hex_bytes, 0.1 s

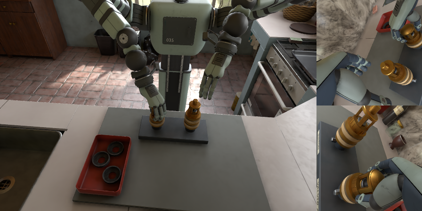R 0 505 495, 0 100 1, 61 0 -80, 33, tips 8 17 104, 18 64 105, 3 63 105, -11 58 102. L 167 393 503, 0 100 0, 53 0 85, 71, tips 13 2 104, 18 -82 106, 3 -81 106, -11 -80 103. Base. Camera 610, 1 69 73, 100 -1 0

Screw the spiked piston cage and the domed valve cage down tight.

80F8017FB800800800C748008008008008008008008008008008008007FD80E7F880080080021A8008008008008008008008008008008008008037FC801
